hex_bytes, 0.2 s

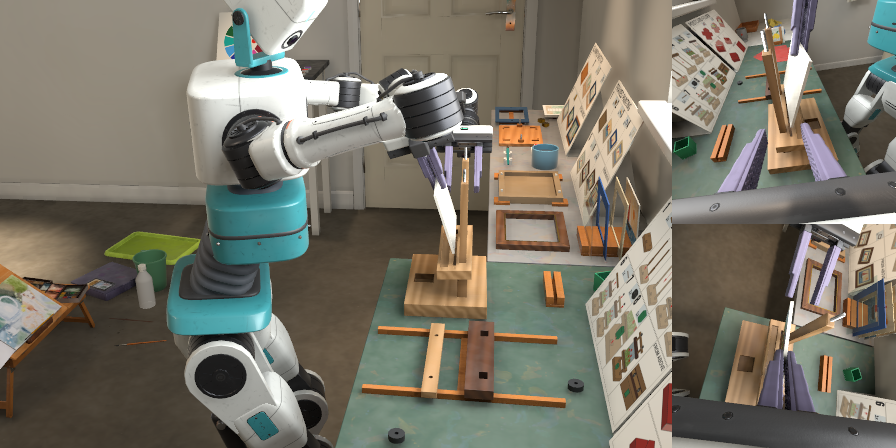R 185 549 1517, 33 85 41, 94 -29 -16, 4. L 257 609 1656, -14 50 -85, -99 0 17, 50. Base. Camera 796, -2 38 92, 100 4 0

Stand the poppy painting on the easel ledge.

7B27EE897800800800FFE8008008008008008009BD800800800
